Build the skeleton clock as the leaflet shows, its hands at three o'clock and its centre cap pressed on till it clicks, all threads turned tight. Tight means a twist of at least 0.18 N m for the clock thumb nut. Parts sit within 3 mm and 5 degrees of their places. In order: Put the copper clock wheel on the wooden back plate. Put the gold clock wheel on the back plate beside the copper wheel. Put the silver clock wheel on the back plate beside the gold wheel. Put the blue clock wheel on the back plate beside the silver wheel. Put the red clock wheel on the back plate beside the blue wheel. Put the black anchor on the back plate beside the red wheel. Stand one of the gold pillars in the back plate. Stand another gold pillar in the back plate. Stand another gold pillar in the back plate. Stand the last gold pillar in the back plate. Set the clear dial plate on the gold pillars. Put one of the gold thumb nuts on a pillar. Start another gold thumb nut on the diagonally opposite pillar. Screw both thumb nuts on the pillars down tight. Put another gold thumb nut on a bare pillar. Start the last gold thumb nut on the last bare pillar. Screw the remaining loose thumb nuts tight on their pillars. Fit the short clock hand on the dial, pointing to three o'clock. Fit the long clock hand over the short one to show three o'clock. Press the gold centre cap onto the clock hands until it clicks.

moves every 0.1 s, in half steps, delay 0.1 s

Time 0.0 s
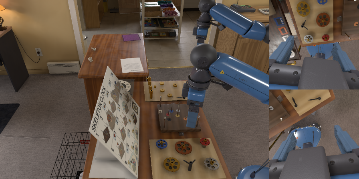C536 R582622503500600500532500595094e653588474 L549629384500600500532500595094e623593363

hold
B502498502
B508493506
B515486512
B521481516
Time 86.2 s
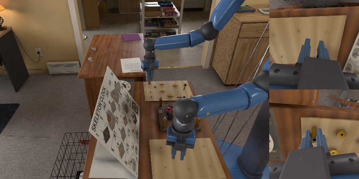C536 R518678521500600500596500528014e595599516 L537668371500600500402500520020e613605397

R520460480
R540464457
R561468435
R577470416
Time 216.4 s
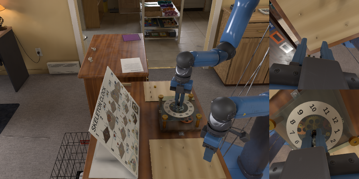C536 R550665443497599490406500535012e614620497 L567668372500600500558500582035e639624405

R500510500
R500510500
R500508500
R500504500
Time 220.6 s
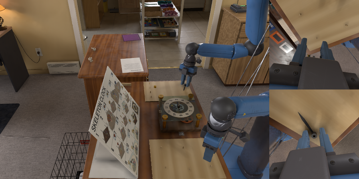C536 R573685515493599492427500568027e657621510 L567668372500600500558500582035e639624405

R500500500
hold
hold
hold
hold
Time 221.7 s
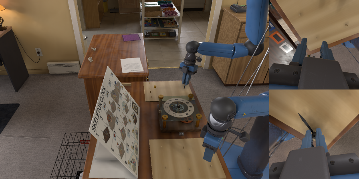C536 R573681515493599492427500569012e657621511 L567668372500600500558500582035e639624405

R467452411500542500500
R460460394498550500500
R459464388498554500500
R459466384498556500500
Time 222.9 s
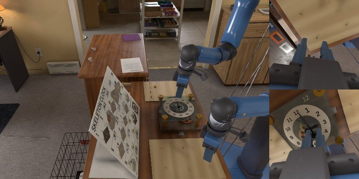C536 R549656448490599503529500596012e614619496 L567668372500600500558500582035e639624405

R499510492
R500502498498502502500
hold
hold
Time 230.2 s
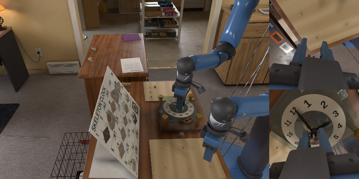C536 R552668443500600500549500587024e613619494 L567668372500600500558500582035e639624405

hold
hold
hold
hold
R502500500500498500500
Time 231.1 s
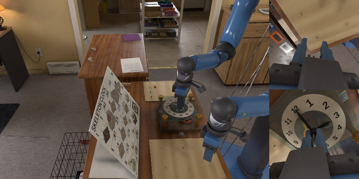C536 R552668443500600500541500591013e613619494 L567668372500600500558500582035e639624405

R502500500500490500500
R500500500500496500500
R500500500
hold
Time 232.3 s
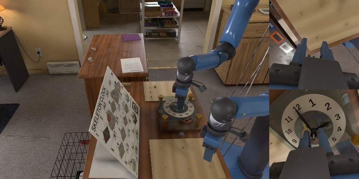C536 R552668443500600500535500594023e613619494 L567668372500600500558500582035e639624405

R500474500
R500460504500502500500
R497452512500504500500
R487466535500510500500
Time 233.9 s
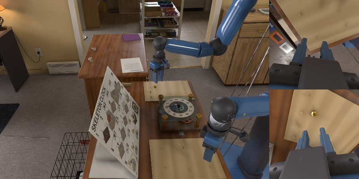C536 R529671507500600500583500555029e609620511 L567668372500600500558500582035e639624405

R493542517500504502500
R498528506
R500512500
R500502500502500500500
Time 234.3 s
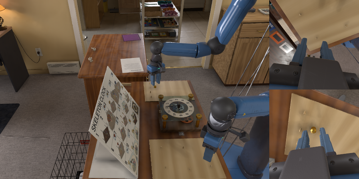C536 R527680512500600499586500551029e607619513 L567668372500600500558500582035e639624405

hold
hold
hold
R500510498
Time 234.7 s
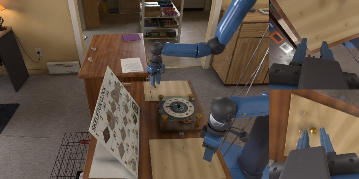C536 R527680512500600500586500551029e607619513 L567668372500600500558500582035e639624405

R498520498
R498522498
R498520500
R500512500
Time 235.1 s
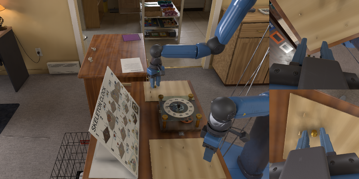C536 R527684512500600500586500551029e606619513 L567668372500600500558500582035e639624405

hold
hold
R500500500500500500472
hold
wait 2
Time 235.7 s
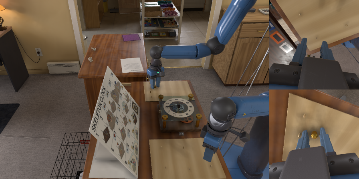C536 R527686512500600500586500551029e606619513 L567668372500600500558500582035e639624405

hold
hold
hold
hold
R500484498
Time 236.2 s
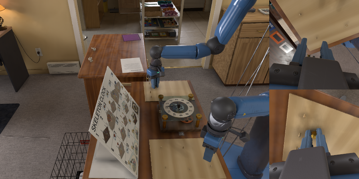C536 R527686512500600500586500551014e606619513 L567668372500600500558500582035e639624405

R503468492
R513462467
R523462438
R529460414
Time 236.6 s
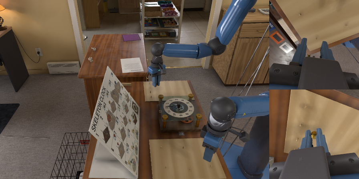C536 R528679507500600500586500551014e608619512 L567668372500600500558500582035e639624405

R534460400
R537460395
R537460393
R537460393
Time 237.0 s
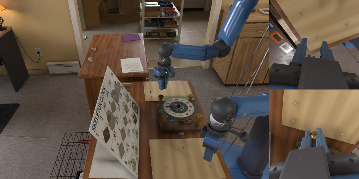C536 R536670484500600501586500551014e612620507 L567668372500600500558500582035e639624405

R537460393
R537458393
R535460394
R530464404
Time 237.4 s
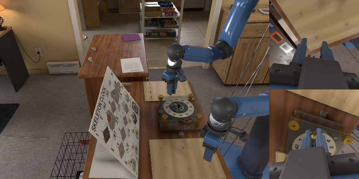C536 R544661461500600501586500551014e612620500 L567668372500600500558500582035e639624405

R526474422
R518494451
R508508477
R503510492
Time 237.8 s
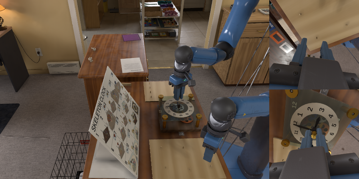C536 R549657446500600501586500551014e610618494 L567668372500600500558500582035e639624405

hold
hold
hold
hold
R502506494
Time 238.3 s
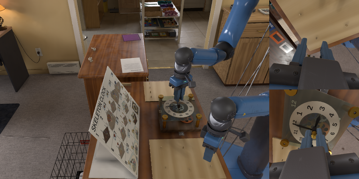C536 R549658446500600500586500551014e611618494 L567668372500600500558500582035e639624405

R505514490
R505514492
R502514496
R500512498
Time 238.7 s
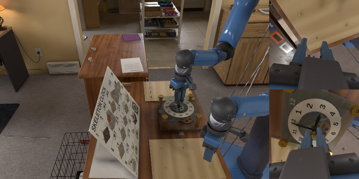C536 R550661444500600500586500551014e611618493 L567668372500600500558500582035e639624405

R500512500
R500512500
R500510500
R500514500
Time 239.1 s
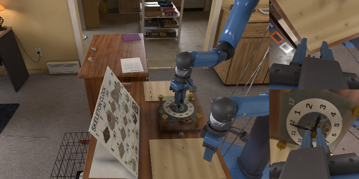C536 R550663444500600500586500551014e611618493 L568668372500600500558500582035e639623405

R500518500
R500518500
hold
hold
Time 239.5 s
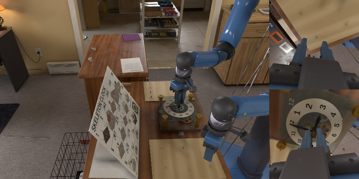C536 R550663444500600500586500551014e611618493 L568668372500600500558500582035e639623405

R498510500
R498504500
R498498500
R498492500
R498490500
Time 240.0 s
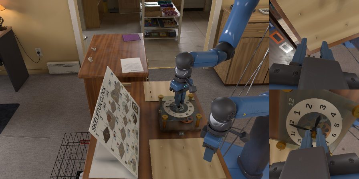C536 R550663444500600500586500551014e611618494 L567668372500600500558500582035e639624405

hold
hold
R502498500
hold
hold
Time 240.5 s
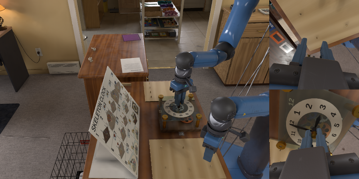C536 R550663444500600500586500551014e611618494 L567668372500600500558500582035e639624405

hold
R500500500
hold
hold
hold
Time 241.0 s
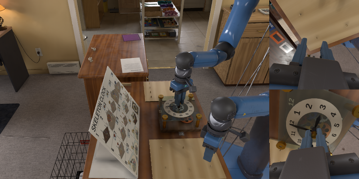C536 R550663444500600500586500551014e611618494 L567668372500600500558500582035e639624405

R500500500500500500510
R500500500500500500508
hold
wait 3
R502494500
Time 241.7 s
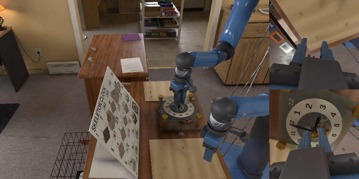C536 R550663444500600500586500551022e611618494 L567668372500600500558500582035e639624405

R500478500
R498464506
R496468524
R496482548500502500500
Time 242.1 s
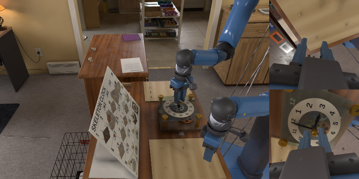C536 R550659445500600500586500551022e611618493 L567668372500600500558500582035e639624405

R494496578
R490506602500502500500
R489510613500502500500
R489510615500502500500
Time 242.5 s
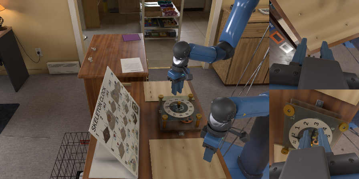C536 R548657461500600500587500550022e614620500 L567668372500600500558500582035e639624405

R489510617
R489510617502502500500
R489510615502504500500
R489510615
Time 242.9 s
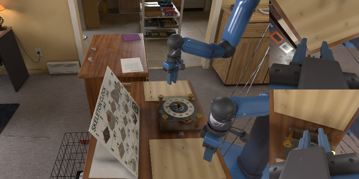C536 R546659487500600499588500548022e620622508 L567668372500600500558500582035e639624405

R489510611
R490508598502502500500
R492506570
R494502544
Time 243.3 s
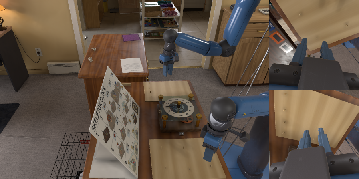C536 R544661511500600499588500547022e621622513 L567668372500600500558500582035e639624405

R498500520
R500500504
hold
hold
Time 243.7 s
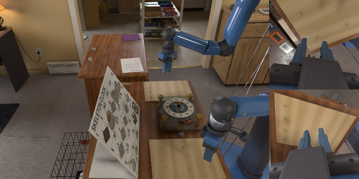C536 R543662517500600500589500546022e621622514 L567668372500600500558500582035e639624405

hold
hold
hold
hold
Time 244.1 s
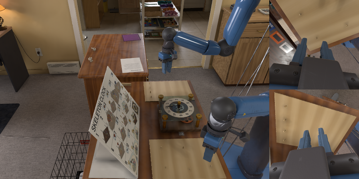C536 R543662516500600500589500546022e621622513 L567668372500600500558500582035e639624405

hold
hold
hold
hold
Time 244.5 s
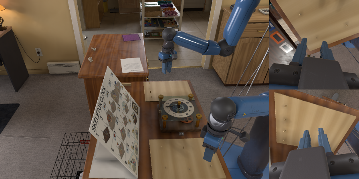C536 R543662516500600500589500546022e621622513 L567668372500600500558500582035e639624405

done
